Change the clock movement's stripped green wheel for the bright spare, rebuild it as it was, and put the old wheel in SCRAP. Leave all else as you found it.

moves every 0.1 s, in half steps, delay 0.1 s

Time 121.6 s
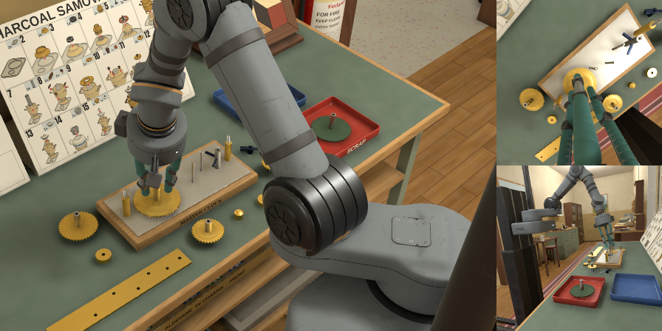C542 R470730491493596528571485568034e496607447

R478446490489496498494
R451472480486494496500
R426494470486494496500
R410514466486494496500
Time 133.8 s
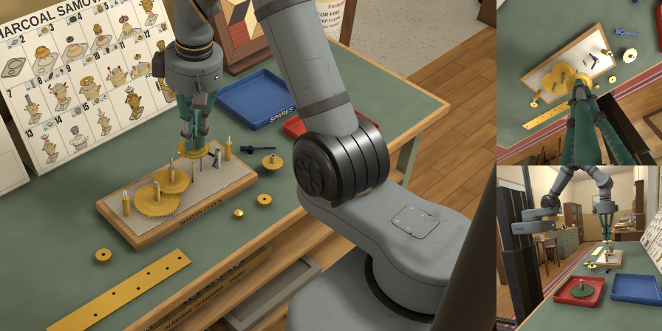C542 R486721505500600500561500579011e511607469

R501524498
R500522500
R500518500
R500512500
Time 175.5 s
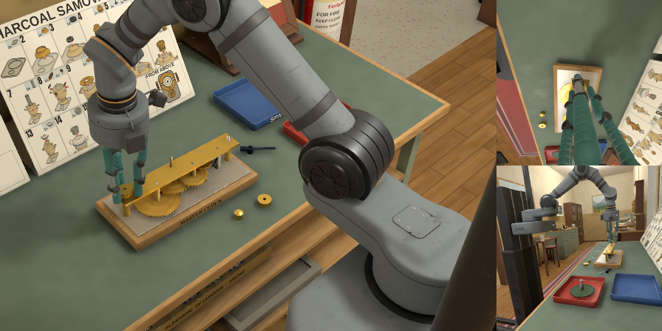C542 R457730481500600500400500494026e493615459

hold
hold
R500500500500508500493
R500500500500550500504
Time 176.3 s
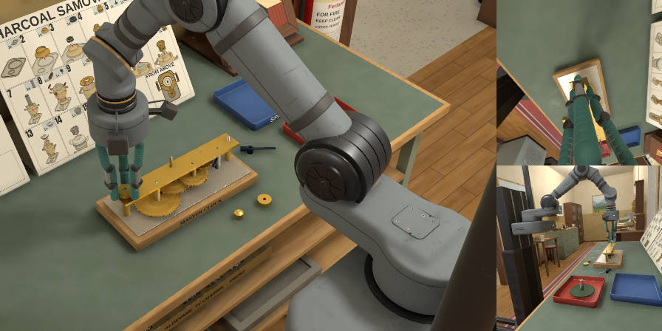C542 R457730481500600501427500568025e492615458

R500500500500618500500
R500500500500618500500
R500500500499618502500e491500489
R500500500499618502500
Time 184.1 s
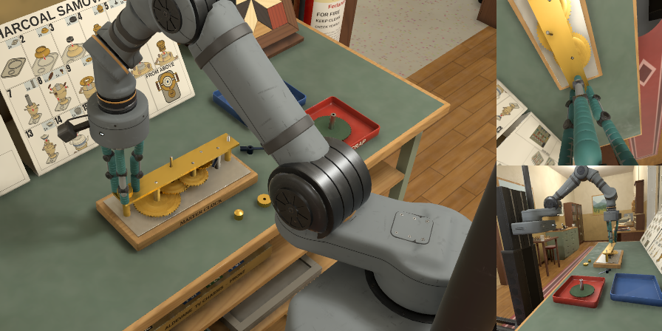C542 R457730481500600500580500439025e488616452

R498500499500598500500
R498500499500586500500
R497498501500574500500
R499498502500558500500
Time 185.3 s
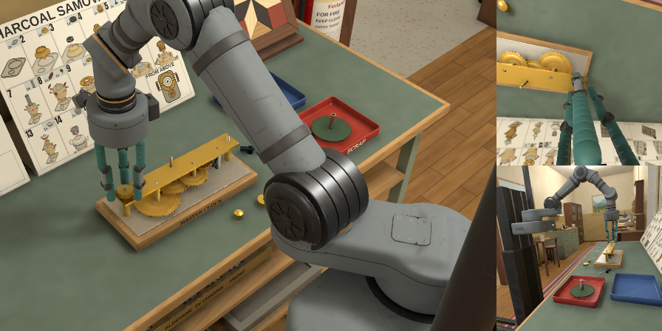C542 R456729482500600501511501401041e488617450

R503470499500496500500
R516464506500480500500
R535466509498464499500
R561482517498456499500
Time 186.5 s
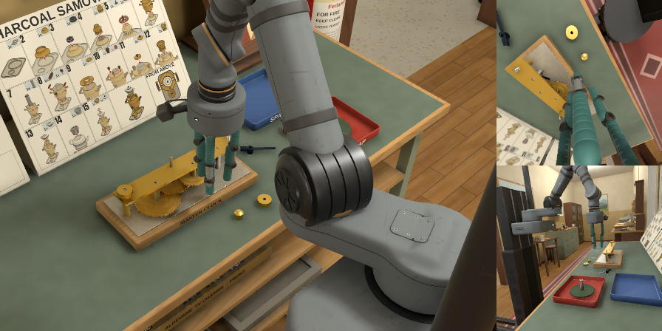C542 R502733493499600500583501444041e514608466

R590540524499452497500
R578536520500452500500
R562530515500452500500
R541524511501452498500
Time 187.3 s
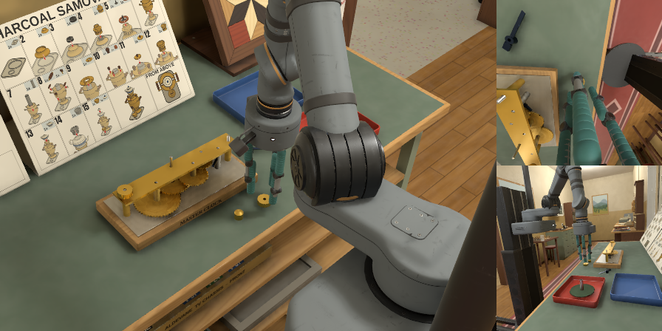C542 R522743499500600500600500498041e527613481

hold
R500516500
R500530500
R499532502
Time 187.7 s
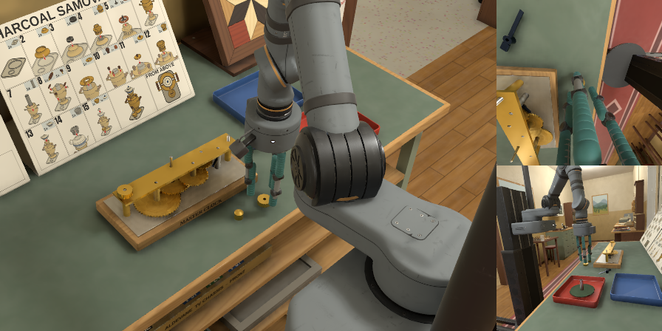C542 R522746499500600500600500498041e526616482

R499526502500500500480
R500516500
hold
hold
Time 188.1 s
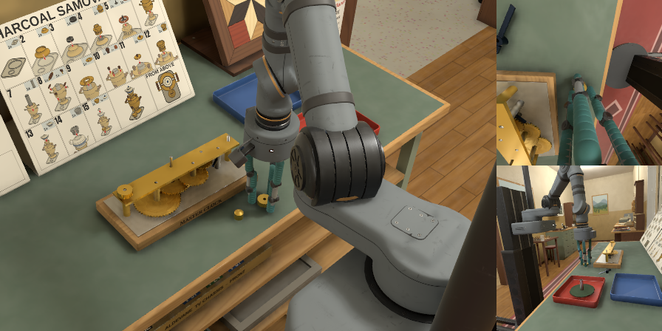C542 R522750499500600500600500498026e525619485

hold
hold
R500500500500500500493
R500500500500500500504
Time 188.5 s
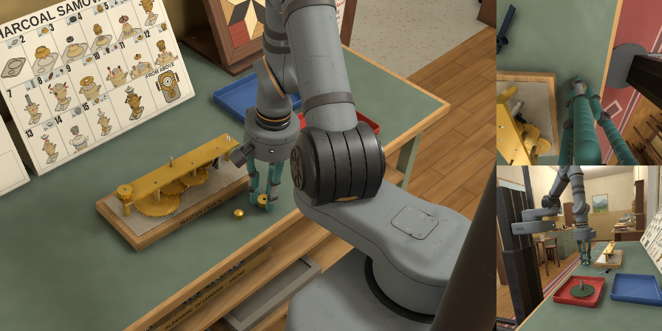C542 R522750499500600500600500498026e525619485

hold
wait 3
R500488500500484500500
R498474503500464500500
R492462512500434500500
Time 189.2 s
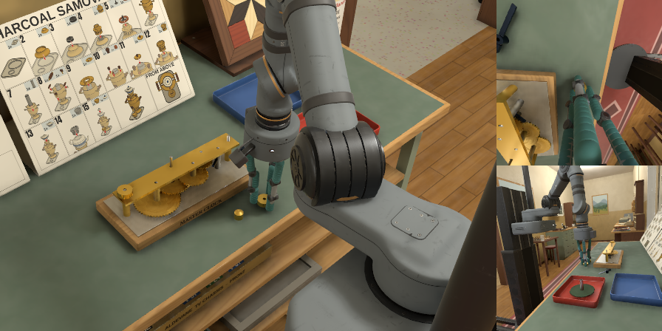C542 R522748499500600500600500507025e526617483

R484454521500408500500
R475444531500398500500
R469438539500396500500
R467436543500394500500
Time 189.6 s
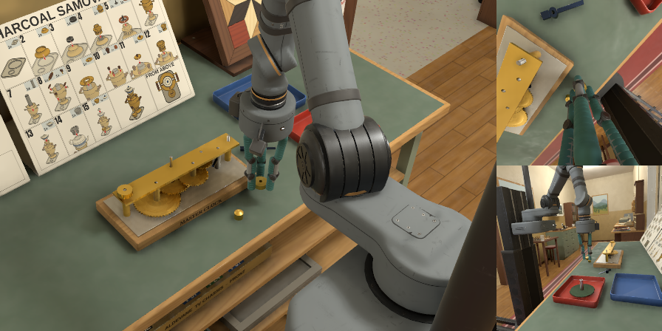C542 R517735506500600500566500575025e526609479

R466438544500394500500
R463440548500396500500
R462444549499396502500
R463454548499396502500
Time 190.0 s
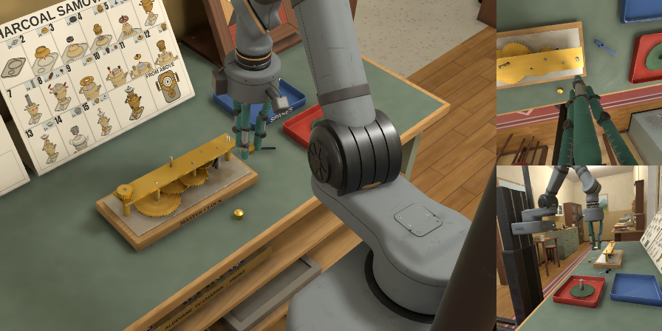C542 R510724514501600500503500600025e526606478

R467468543500396500500
R476492532502396501500
R484516521502396501500
R492530512501400503500
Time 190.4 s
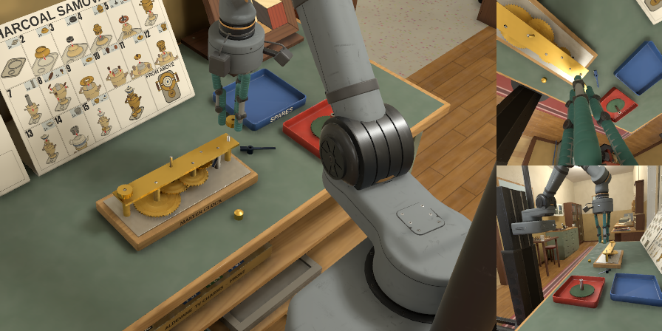C542 R504720522500600500424500565025e526609482

R497534505500410500500
R499530502500446500500
R500526500502482501500
R501520498
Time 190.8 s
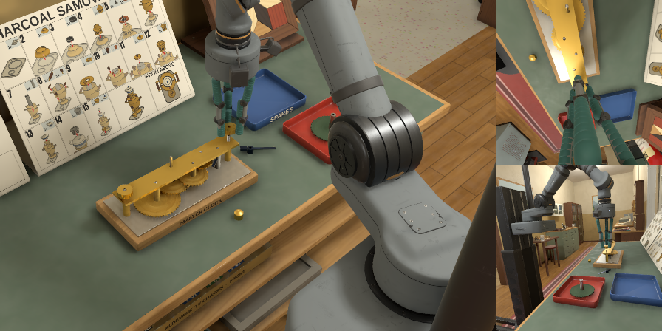C542 R503726523500600500404500528025e525613485

R503512499500500500500
R502506501
hold
hold
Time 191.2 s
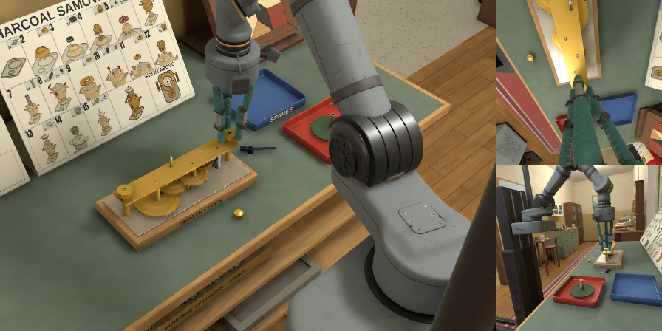C542 R503728523500600500404500528025e525614485

R502500501
hold
R502502501
R500506500500508500500
R500504500500550500500
R502504501500594500500
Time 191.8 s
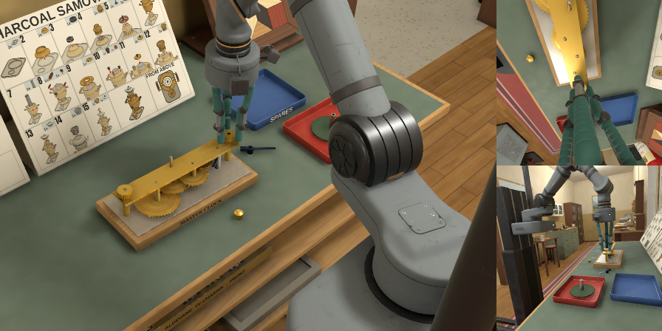C542 R503729523500600500406500534025e524614486

R502504501500614500500
R502504501500618500500
R500504500500618500500
R500504500500620500500
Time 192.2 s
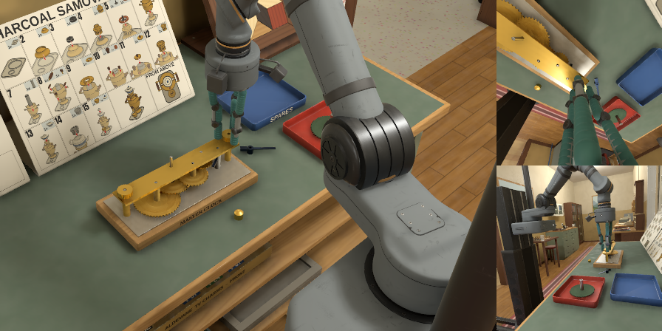C542 R503729523500600500473500596025e523614485

R500504500500620500500
R500504500500618500500
R500504500500618500500e488506489
R500504500499620502500
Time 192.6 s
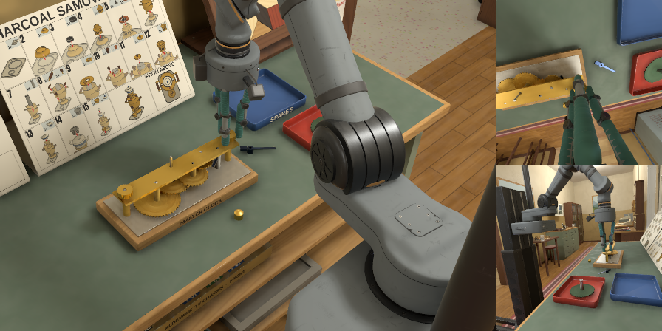C542 R503729523500600500558500581025e521615483

R500504500500620500500
R500504500500618500500
R500504500500618500500
R498504499500618500500
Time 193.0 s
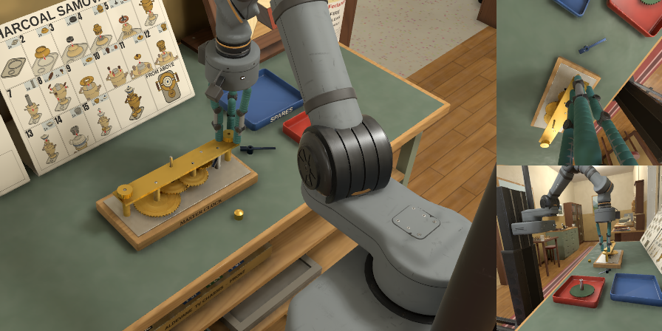C542 R503729523500600500599500517025e519616482

R498504499500620500500
R498502499500620500500
R498502499500618500500
R498502499500618500500
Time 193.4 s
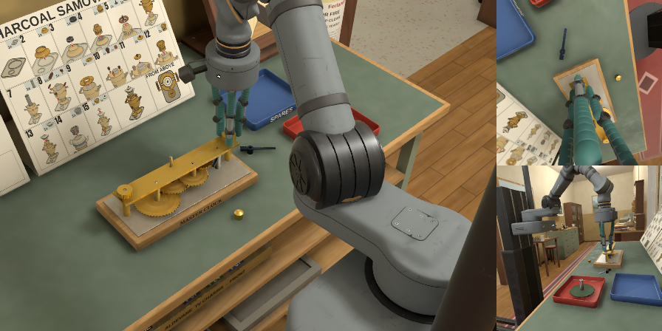C542 R503729523500600500567500426025e518617480

R497504501500618500500
R499504502500618500500
R499502502500618500500
R499502502500618500500
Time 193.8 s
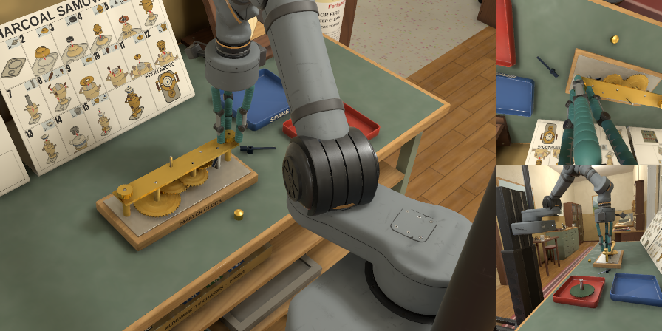C542 R503729523500600500484500401025e517619478

R499502502502618501500
R499504502500610500510
R499504502500568500509
R499502502500524500500
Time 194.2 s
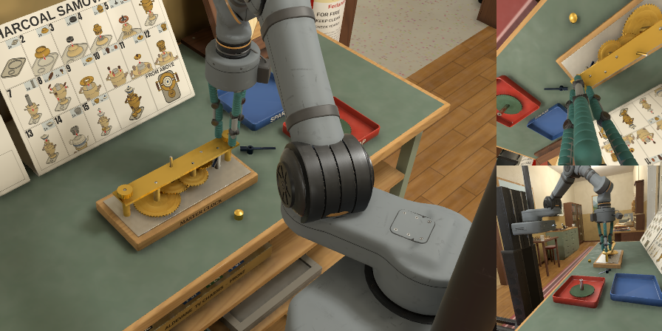C542 R503729523500600500424500435027e516621477

R500500500
R500500500500492500500
R500500500500450500500
R500500500500406500500
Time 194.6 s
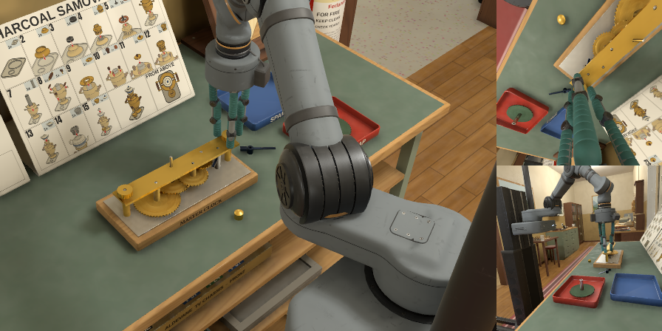C542 R503729523500600500425500433034e516621477

R500500500502386501500
R500500500502382501500
R500500500500380500500
R500500500500382500500
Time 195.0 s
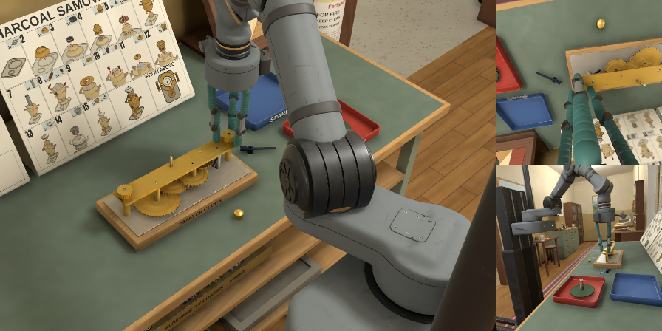C542 R503729523500600501501501400034e517619479

R500500500500382500500
R500500500500382500500
R500500500500382500500
R500500500500384500500
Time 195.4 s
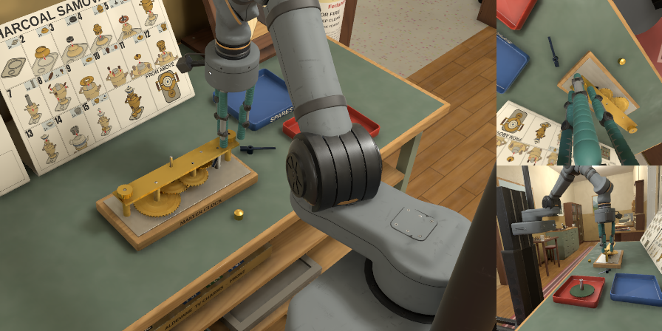C542 R503729523500600501578500438034e518617481

R500500500498384499500
R500500500500382500500
R500500500499382502500
R500500500499382502500
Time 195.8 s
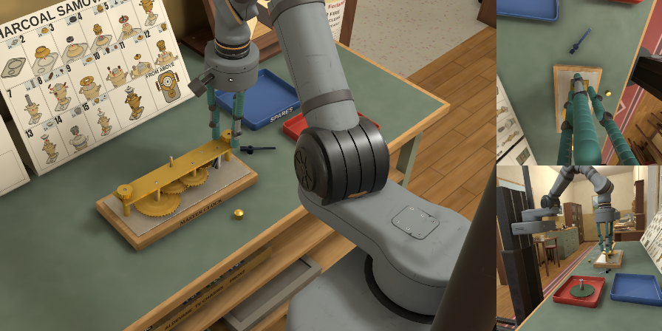C542 R503729523500600500595500532034e520616482

R500500500500382500500
R500500500500382500500
R500500500500382500500
R502500501500382500500
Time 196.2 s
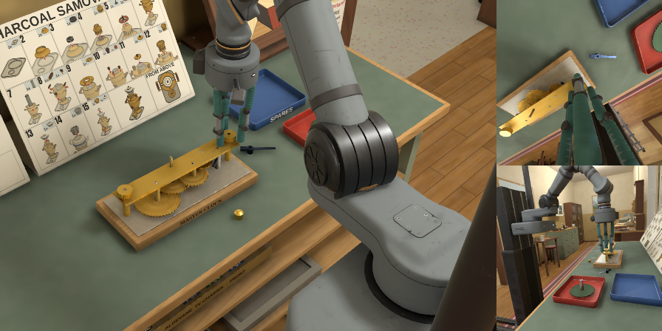C542 R503729523500600500534500594034e521615484

R500500500500382500500
R500500500500382500500
R500500500500382500500
R500500500500382500500
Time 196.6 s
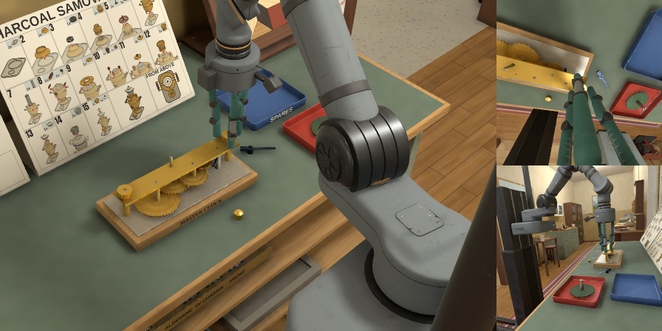C542 R503729523500600500458500591034e523615485

R500500500500382500500
R500500500500392500487
R500500500500432500500
R500500500500476500500
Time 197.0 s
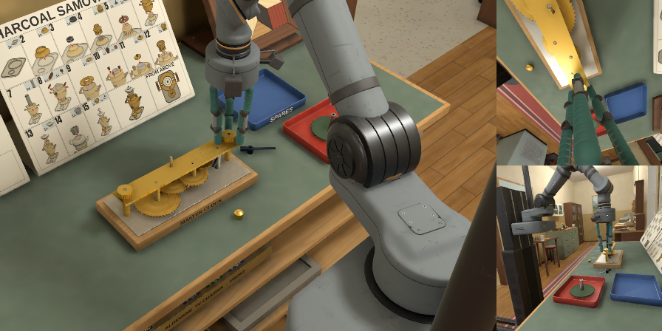C542 R503729523500600500405500532030e524615486

hold
R500500500500502500492
hold
R500500500500500500500
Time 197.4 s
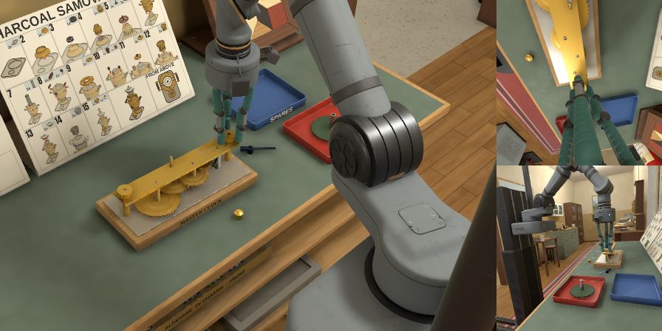C542 R503729523500600500404500528025e524615486

R500500500500500500504
hold
hold
hold
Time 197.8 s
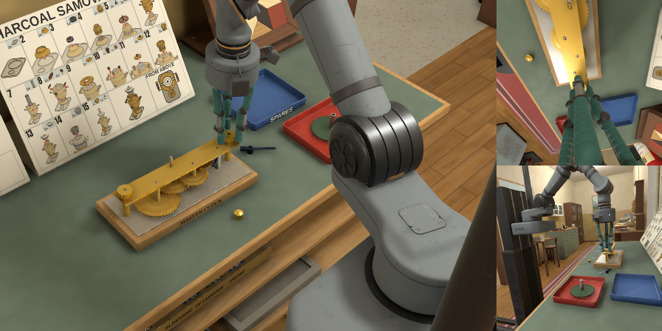C542 R503729523500600500404500528025e524615486

hold
R500500500500550500500
R500500500500598500500
R500500500500616500500
R498500499500618500500
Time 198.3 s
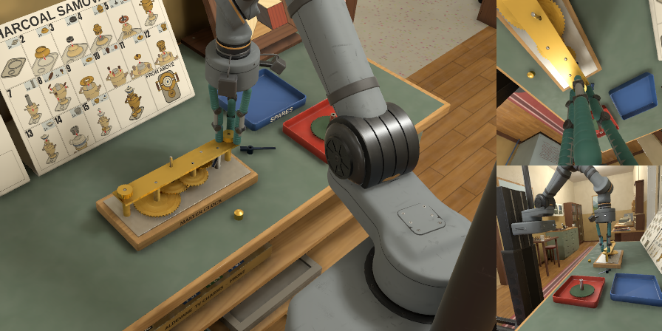C542 R503729523500600500435500576025e523615485

R498500499500618500500
R498500499500618500500
R498500499500618500500
R498500499500618500500e487504491
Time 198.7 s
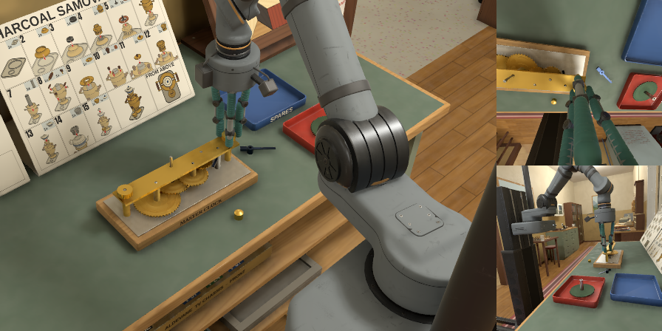C542 R503729523500600500518500598025e522615484

R498500499500618500500
R497500501500616500500
R499500502499618502500
R499500502500618500500
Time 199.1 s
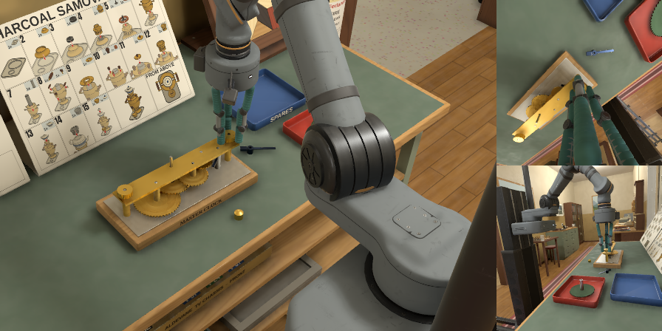C542 R503729523500600500588500548025e520616483

R499500502500618500500
R499500502500618500500
R499500502500618500500
R499500502500618500500
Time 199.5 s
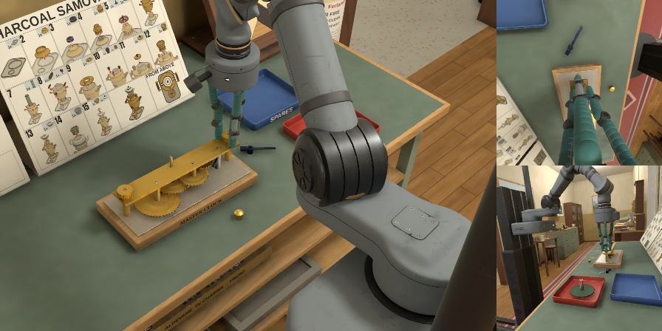C542 R503729523500600500592500462025e519617481

R499500502500618500500
R499500502500618500500
R499500502500618500500
R502500501500618500500
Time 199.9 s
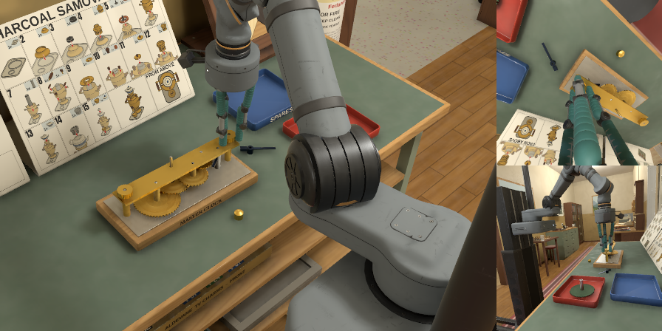C542 R503729523500600500517500402025e517618479

R502500501500618500500
R502500501500618500500
R500500500500618500500
R500500500500608500510
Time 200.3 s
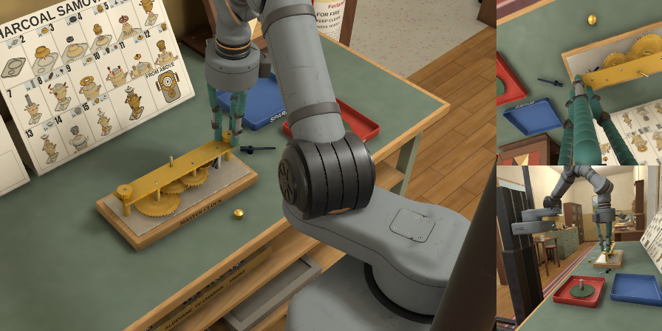C542 R503730523500600500443500418025e517620478

R500500500500568500509
R500500500500524500500
hold
R500500500500492500500
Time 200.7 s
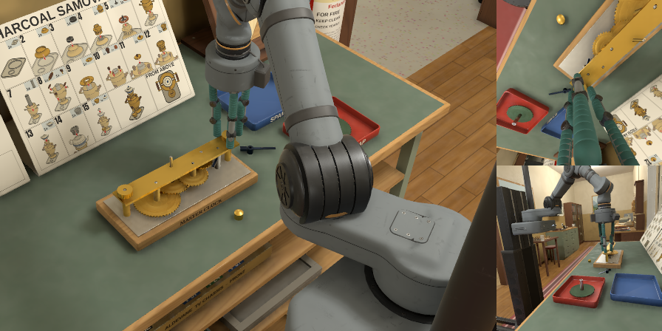C542 R503730523500600500421500438035e516621477

R500500500500450500500
R500500500500406500500
R500500500500386500500
R500500500500382500500
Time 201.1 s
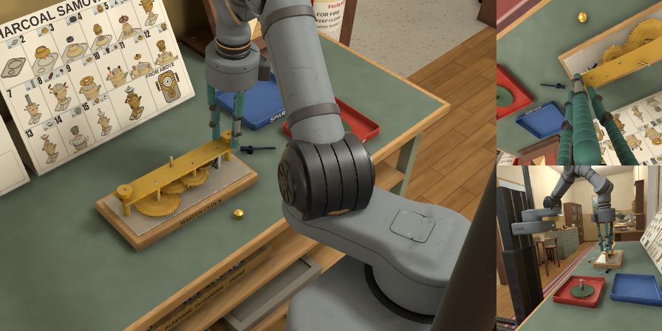C542 R503729523500600500467500405034e517619478

R500500500500380500500
R500500500500382500500
R501500498500382500500
R500500500500382500500
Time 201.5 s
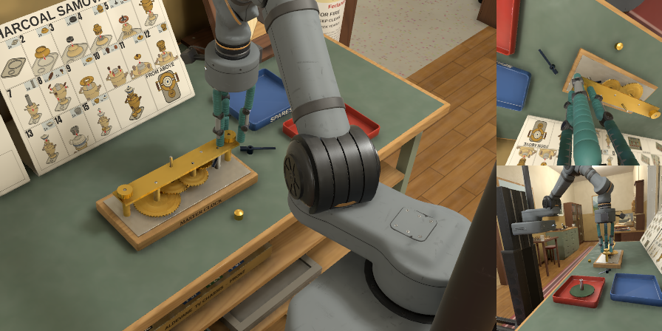C542 R503729523500600500554500416034e518618480

R500500500500382500500
R500500500499384502500
R500500500499382502500
R500500500500382500500
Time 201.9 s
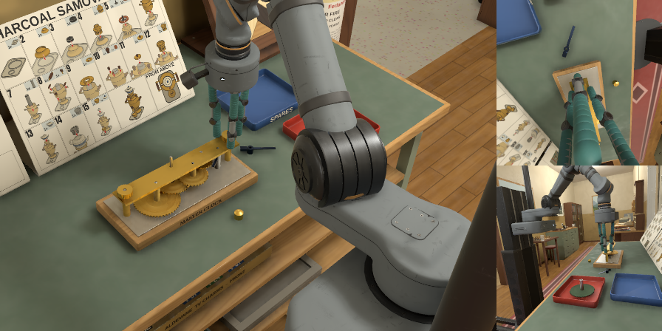C542 R503729523500600500599500489034e519616482

R500500500500382500500
R500500500500382500500
R502500501500384500500
R501500498500384500500
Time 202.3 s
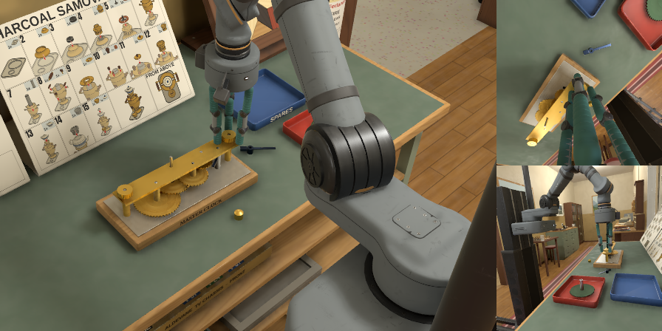C542 R503729523500600500572500570034e520615483

R500500500500382500500
R500500500500382500500
R500500500498382499500
R500500500500382500500
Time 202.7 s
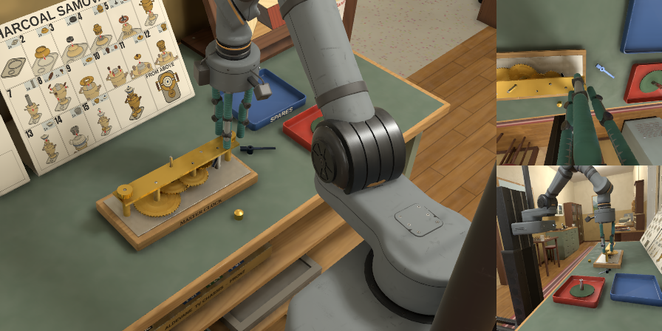C542 R503729523500600500480500598034e522615485

R500500500500382500500
R500500500500382500500
R500500500500382500500
R500500500500392500487
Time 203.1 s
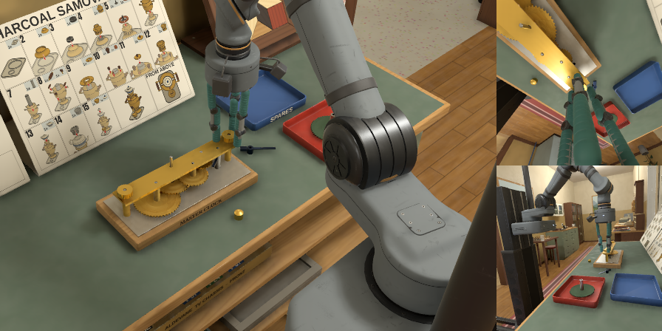C542 R503730523500600500411500546034e524615486

R500500500500432500500
hold
R500500500500496500500
hold
